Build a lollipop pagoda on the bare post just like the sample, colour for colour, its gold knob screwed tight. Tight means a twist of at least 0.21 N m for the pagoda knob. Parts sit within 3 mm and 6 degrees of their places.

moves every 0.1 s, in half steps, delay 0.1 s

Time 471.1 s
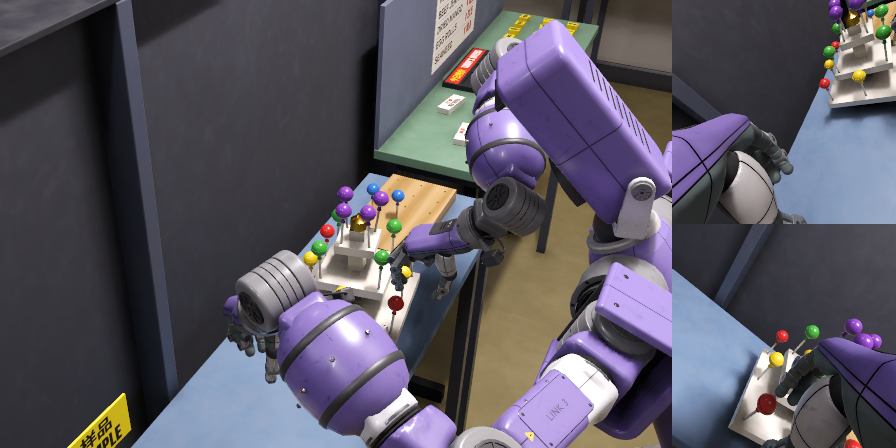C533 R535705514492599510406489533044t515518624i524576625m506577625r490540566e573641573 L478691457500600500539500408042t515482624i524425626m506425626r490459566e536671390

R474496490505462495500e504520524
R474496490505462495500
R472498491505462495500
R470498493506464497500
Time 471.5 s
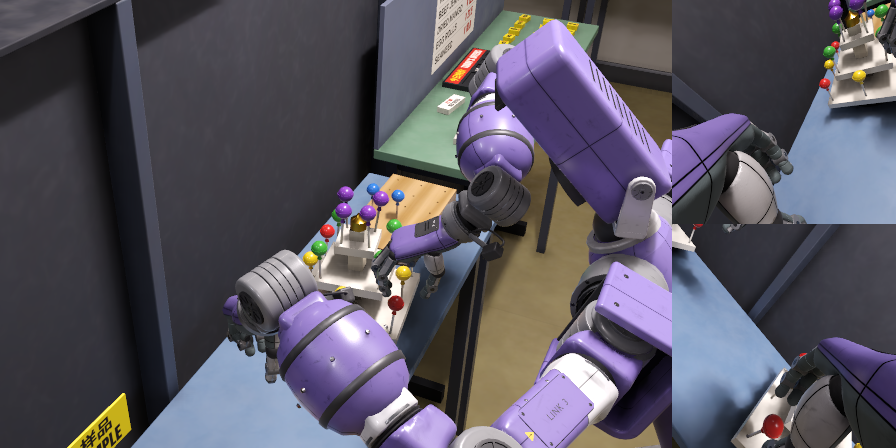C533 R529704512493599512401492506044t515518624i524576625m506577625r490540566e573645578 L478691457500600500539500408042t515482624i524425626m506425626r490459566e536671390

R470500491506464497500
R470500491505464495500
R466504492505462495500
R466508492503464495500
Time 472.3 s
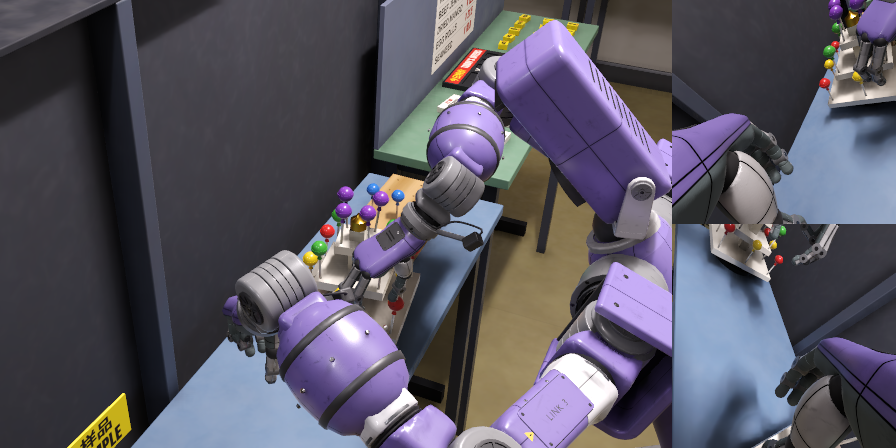C533 R518707509492598516408499461044t515518624i524576625m506577625r490540566e573652581 L478691457500600500539500408042t515482624i524425626m506425626r490459566e536671390

R500500500
hold
hold
hold
R500506500
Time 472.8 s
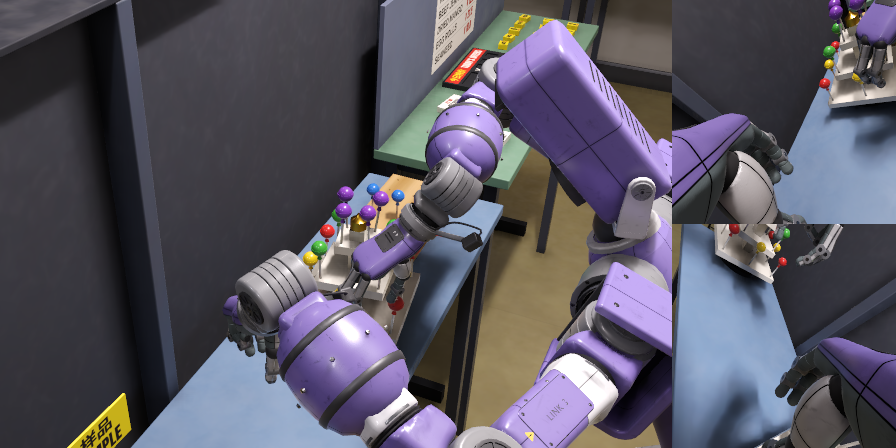C533 R518707509492598515408499460044t515518624i524576625m506577625r490540566e573652582 L478691457500600500539500408042t515482624i524425626m506425626r490459566e536671390

R500514500
R500518502
R501514504
R503508508
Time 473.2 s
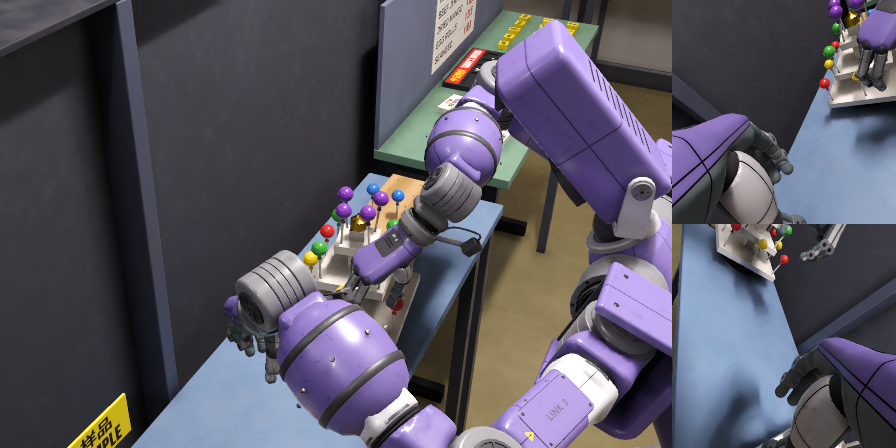C533 R518710509492598515408499461044t515518624i524576625m506577625r490540566e572654582 L478691457500600500539500408042t515482624i524425626m506425626r490459566e536671390

R504504510
hold
R502496502
R504482497
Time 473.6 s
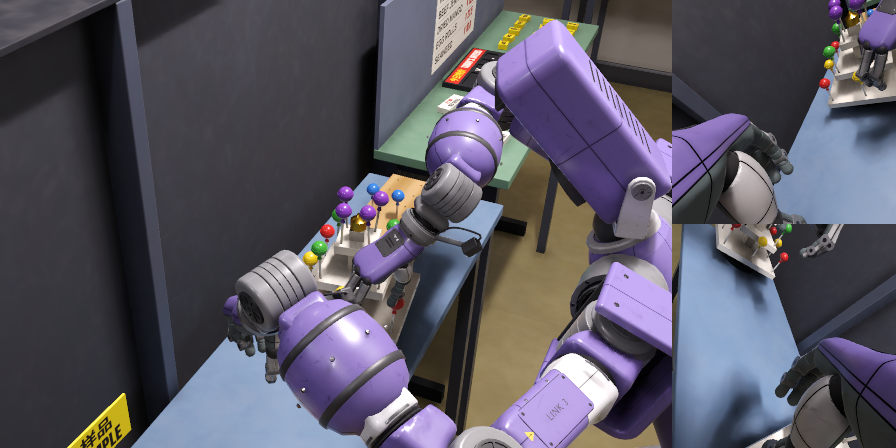C533 R519711511492598515408499461044t515518624i524576625m506577625r490540566e573654583 L478691457500600500539500408042t515482624i524425626m506425626r490459566e536671390

R506468497
R524474508
R546490523e531486525
R565498536
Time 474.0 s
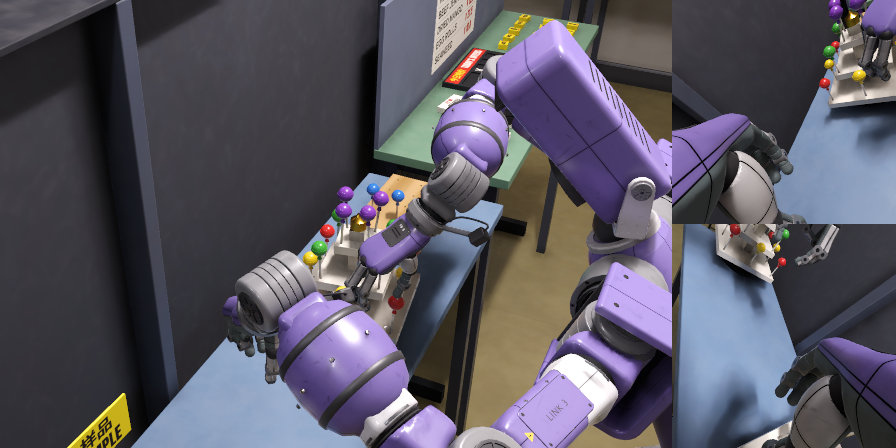C533 R524706512492598515408498461044t515518624i524576625m506577625r490540566e577651586 L478691457500600500539500408042t515482624i524425626m506425626r490459566e536671390

R570500539
R567500535
R556502531
R532510519
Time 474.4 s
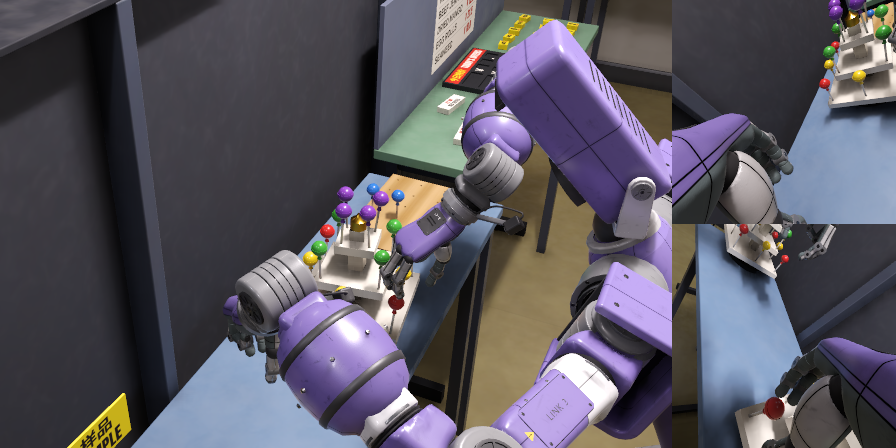C533 R537706520491598515408498460044t515518624i524576625m506577625r490540566e587651595 L478691457500600500539500408042t515482624i524425626m506425626r490459566e536671390

R512518510
R499522504
R496522503e496508501
R496514501e498500500
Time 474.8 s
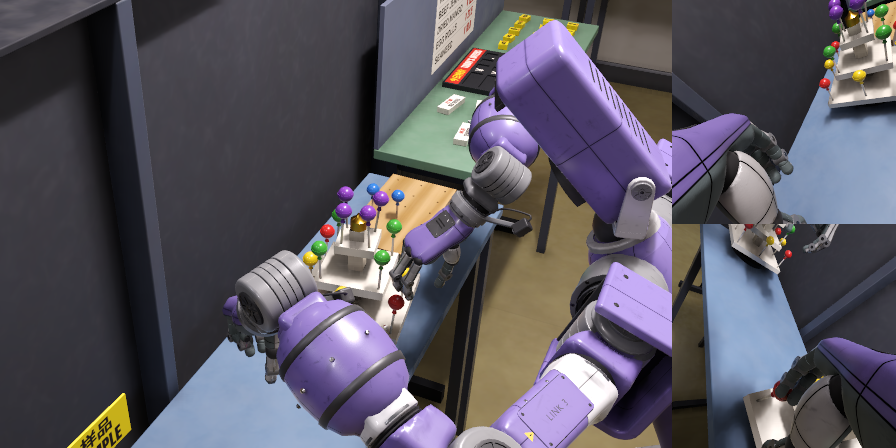C533 R539710521492598515408498461044t515518624i524576625m506577625r490540566e587653596 L478691457500600500539500408042t515482624i524425626m506425626r490459566e536671390

Re497500496
R495500497
R493500497
R493500497
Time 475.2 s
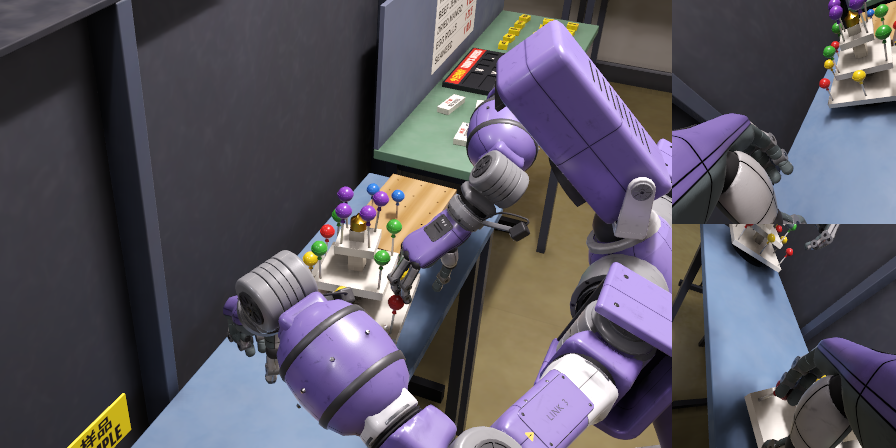C533 R538711521492598515408499461044t515518624i524576625m506577625r490540566e586653595 L478691457500600500539500408042t515482624i524425626m506425626r490459566e536671390

R495500497
hold
hold
hold
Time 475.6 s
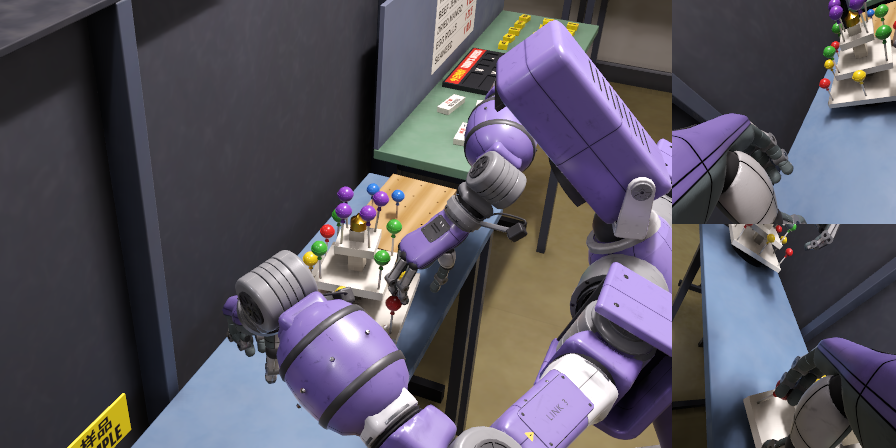C533 R537711520492598515408499461044t515518624i524576625m506577625r490540566e586653595 L478691457500600500539500408042t515482624i524425626m506425626r490459566e536671390

R498500498
R496500499
R494500499
R496500499
hold
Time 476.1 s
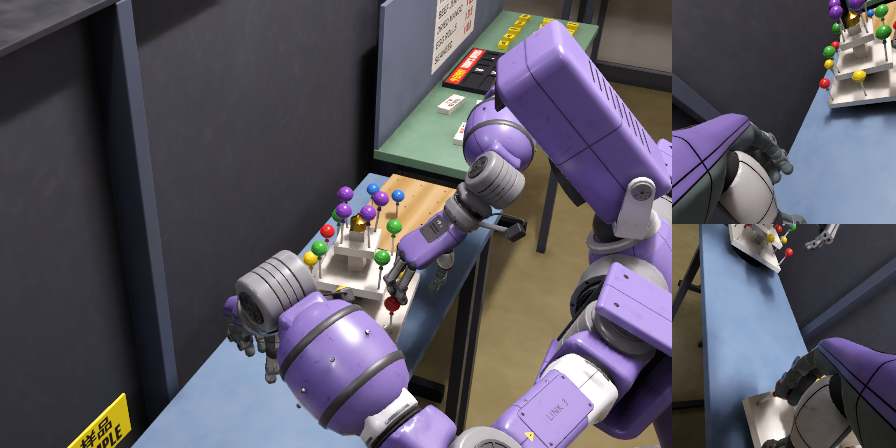C533 R536711520492598515408499461044t515518624i524576625m506577625r490540566e585654595 L478691457500600500539500408042t515482624i524425626m506425626r490459566e536671390

hold
hold
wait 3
R502498500
R504496501
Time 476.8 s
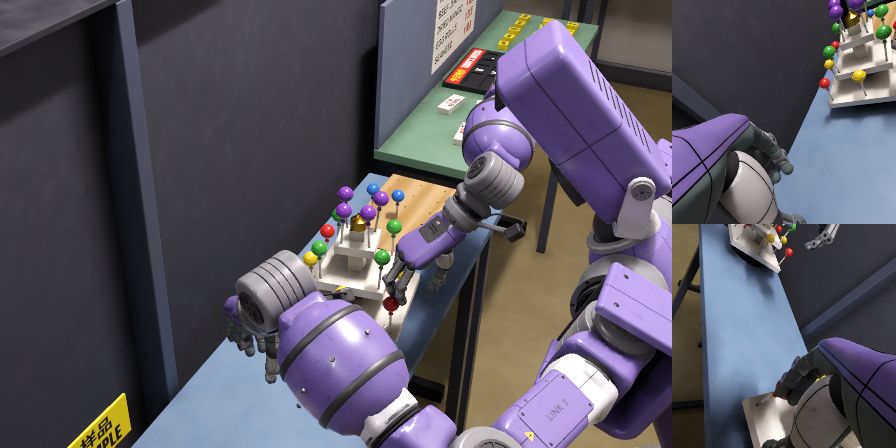C533 R536711520492598515408499461044t515518624i524576625m506577625r490540566e585653595 L478691457500600500539500408042t515482624i524425626m506425626r490459566e536671390

R506490501
R504480499
R498454498
R488432500
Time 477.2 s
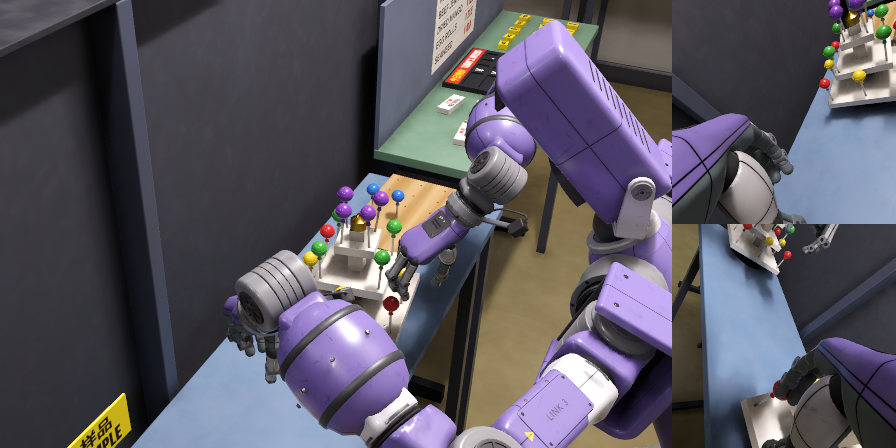C533 R537706520492598515408498461044t515518624i524576625m506577625r490540566e587651594 L478691457500600500539500408042t515482624i524425626m506425626r490459566e536671390

R465430500e506464485
R439440498
R413454499
R401468501
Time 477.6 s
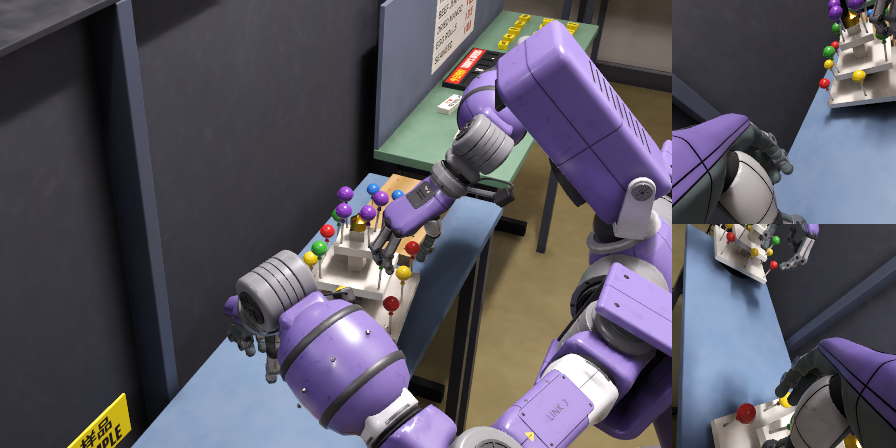C533 R525693520492598515408499461044t515518624i524576625m506577625r490540566e585646590 L478691457500600500539500408042t515482624i524425626m506425626r490459566e536671390

R411488501500500500500
R435502501e472508478
R466506502e486504488
Re497498496
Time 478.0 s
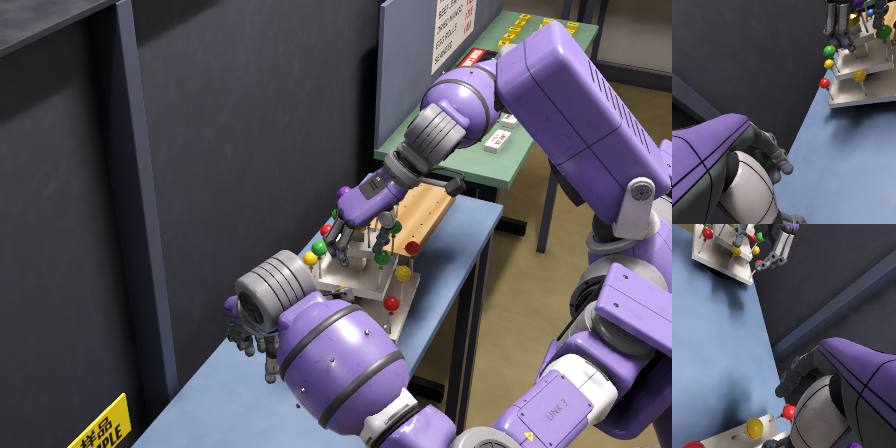C533 R511692520493599515408499461044t515518624i524576625m506577625r490540566e579647586 L478691457500600500539500408042t515482624i524425626m506425626r490459566e536671390

R500502500
hold
hold
R500508500
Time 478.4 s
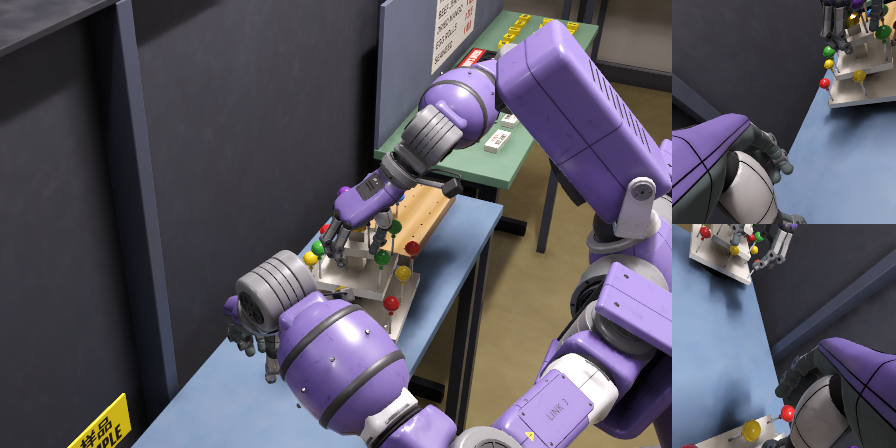C533 R511692520492598515408499461044t515518624i524576625m506577625r490540566e579647586 L478691457500600500539500408042t515482624i524425626m506425626r490459566e536671390

R500514500
R502518502
R503516504
R507510507
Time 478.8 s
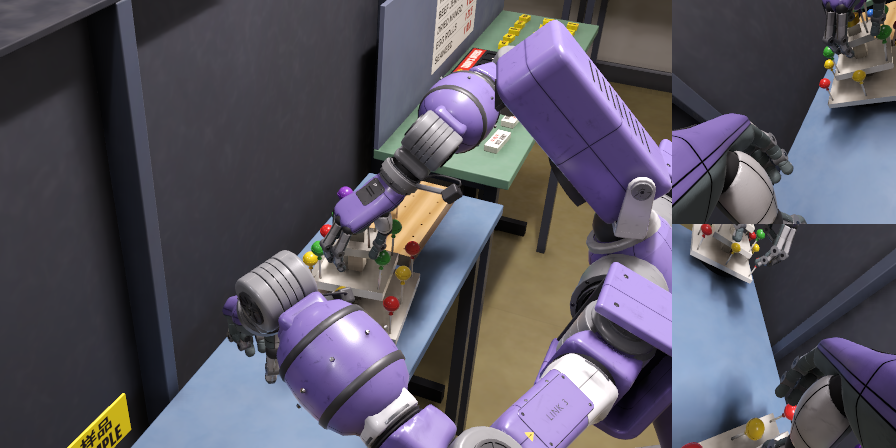C533 R511695520492598515408499461044t515518624i524576625m506577625r490540566e579649586 L478691457500600500539500408042t515482624i524425626m506425626r490459566e536671390

R510504509
R507500507
R503496504
R502482498
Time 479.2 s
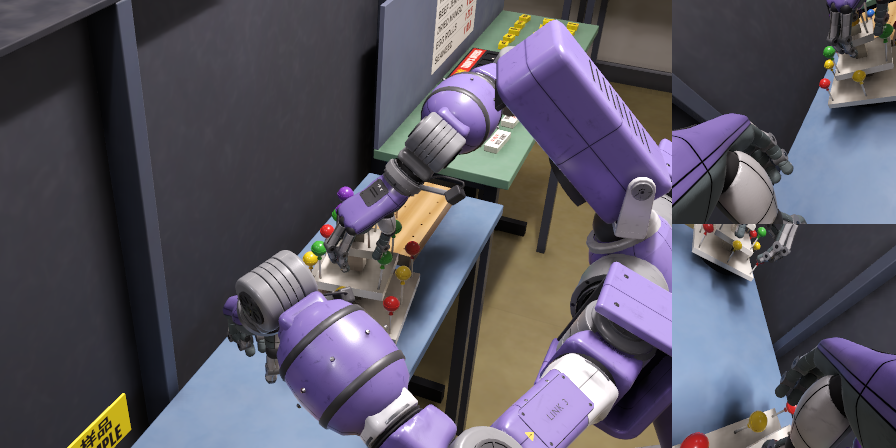C533 R513695522492598515408499461044t515518624i524576625m506577625r490540566e580649588 L478691457500600500539500408042t515482624i524425626m506425626r490459566e536671390

R506468497
R525472506
R548490520
R568498531
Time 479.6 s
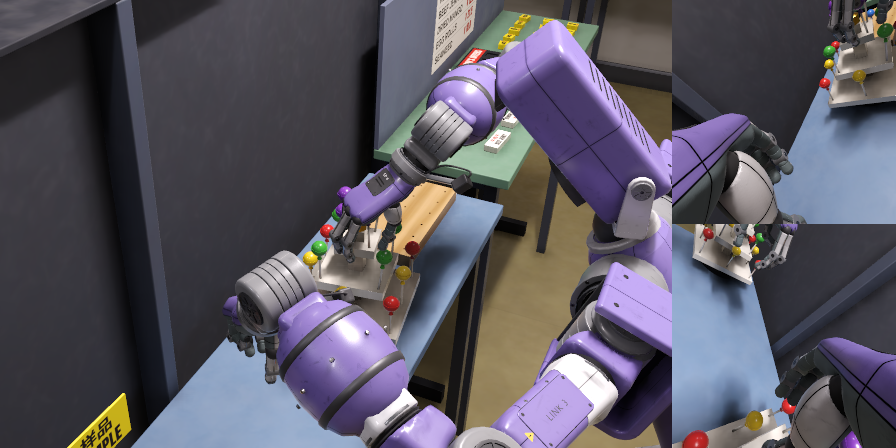C533 R518691523492598516408499461044t515518624i524576625m506577625r490540566e584647590 L478691457500600500539500408042t515482624i524425626m506425626r490459566e536671390

R575500534e560496543
R571502535
R560504528
R536510518
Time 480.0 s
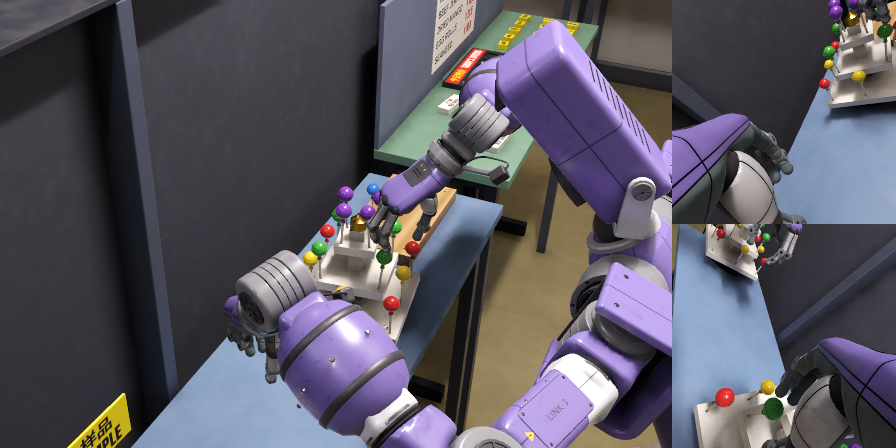C533 R532691530491598515408498461044t515518624i524576625m506577625r490540566e595647598 L478691457500600500539500408042t515482624i524425626m506425626r490459566e536671390

R512518508
R499524504
R496522503
R498514502
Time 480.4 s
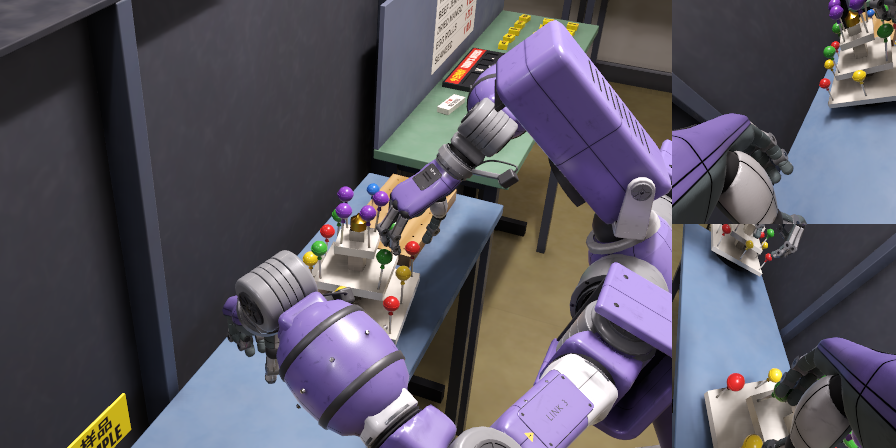C533 R533695531492598515408499461044t515518624i524576625m506577625r490540566e596650600 L478691457500600500539500408042t515482624i524425626m506425626r490459566e536671390

R498506498
R495500497
R493500497
R493500497
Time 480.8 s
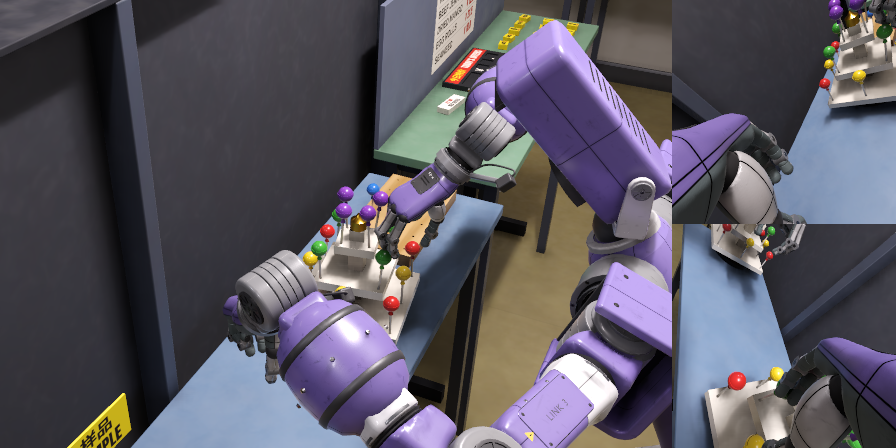C533 R533696531492598515408499461044t515518624i524576625m506577625r490540566e595650600 L478691457500600500539500408042t515482624i524425626m506425626r490459566e536671390

hold
hold
R498500500
hold
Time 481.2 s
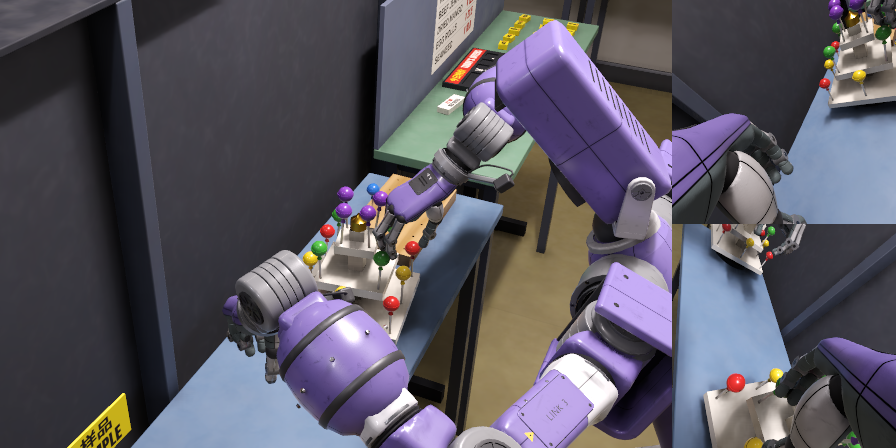C533 R532696531492598515408499461044t515518624i524576625m506577625r490540566e595650599 L478691457500600500539500408042t515482624i524425626m506425626r490459566e536671390

hold
hold
hold
hold
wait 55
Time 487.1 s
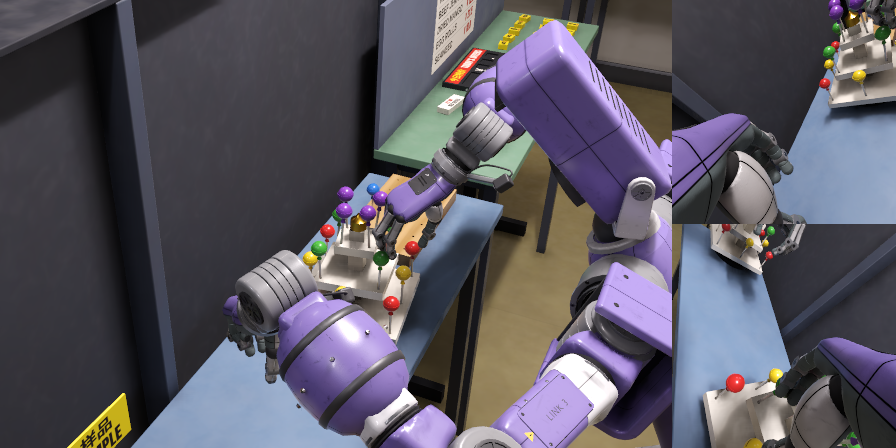C533 R532696531492598515408499461044t515518624i524576625m506577625r490540566e595650599 L478691457500600500539500408042t515482624i524425626m506425626r490459566e536671390

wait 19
R498500498
R495500497
R495500497
R496500499
R498500498
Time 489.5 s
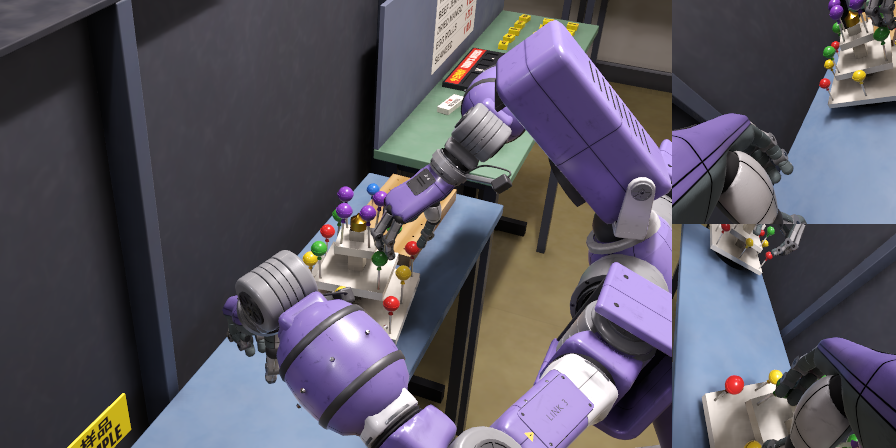C533 R531696530492598515408499461044t515518624i524576625m506577625r490540566e594650599 L478691457500600500539500408042t515482624i524425626m506425626r490459566e536671390

hold
hold
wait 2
R504498501
R507496503
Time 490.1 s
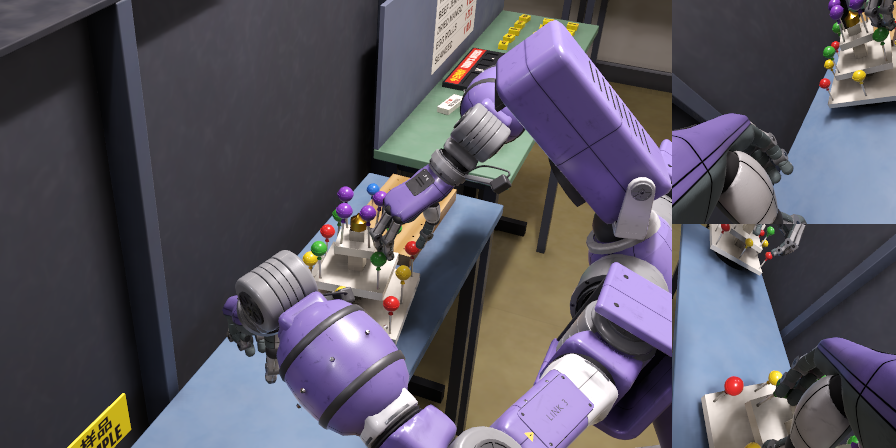C533 R531696530492598515408499461044t515518624i524576625m506577625r490540566e594650599 L478691457500600500539500408042t515482624i524425626m506425626r490459566e536671390

R507488503
R500482498t500503500i500497500m500497500
R480470491498494498500t500505500i500495500m500495500e492484487
R459464483497488494500i500495500
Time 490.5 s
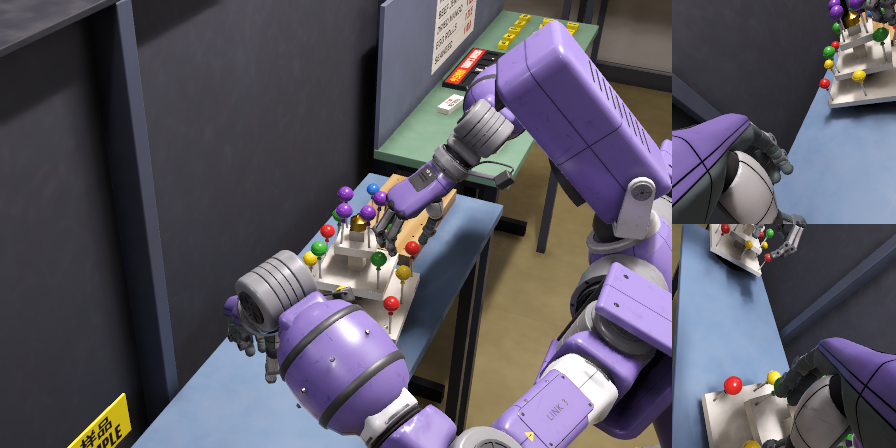C533 R532693530492599515408499460041t515519624i524575625m506575625r490540566e594648598 L478691458500600500539500408042t515482624i524425626m506425626r490459566e536671390

R427470476495482493500t500502500i500499500m500499500r500500499
R404484470492476489500t500504500i500498500m500499500r500500497
R388494472490470488500t500499500i500499500r500499500
R387500483488468488500t500503500i500497500m500498500r500500499
